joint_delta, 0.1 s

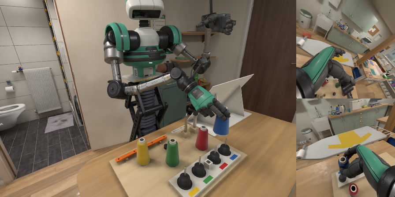R joints 26 15 -30 97 1 -61 86, 604 -66 215, 42 55 -72, 81 -59 2, 35, tips 15 21 124, 24 70 125, 6 71 125, -10 42 56, -22 42 51. L joints 41 26 -17 127 49 -73 91, 468 25 531, 16 -94 -29, -98 -18 4, 96, tips 15 12 123, 21 -106 124, 4 -106 125, -13 -107 122, -28 -104 102. Torso joints 428. Base. Camera 842 -545 464, -78 51 -36, 56 83 -5

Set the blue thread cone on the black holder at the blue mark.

R533469456440467518543485t502518496i499492498m500490497r500500500l501500500 L501499499500499499501500 B500500500
